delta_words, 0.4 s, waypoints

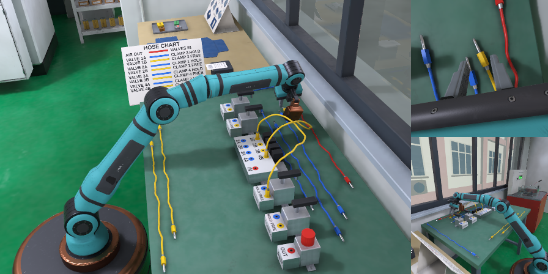R 302 948 1663, -1 89 46, 99 -7 15, 35. Base. Camera 1001, -4 55 83, 100 7 0

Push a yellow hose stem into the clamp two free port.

R up 9 tipnear 1 B500499500
